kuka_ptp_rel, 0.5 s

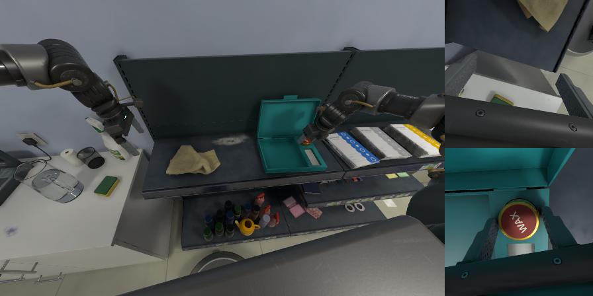R joints 97 67 -111 90 -62 -3 112, 540 -535 49, 26 0 -97, 1 -100 0, 61. L joints 115 28 -119 90 -63 26 64, 579 211 173, 0 -17 -98, -100 2 0, 110. Torso joints 859. Base. Head -13 49. Camera 127 -17 577, 65 -14 -75, -22 -98 0

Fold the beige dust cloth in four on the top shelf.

R: PTP_REL {A1 2.24, A2 -0.12, A3 1.00, A4 0.99, A5 -3.45, A6 0.51, A7 0.58}
R: GRIP(29.8)
L: PTP_REL {A1 -1.50, A2 -0.40, A3 0.69, A4 -2.99, A5 -0.31, A6 2.38, A7 2.31}
L: GRIP(72.8)
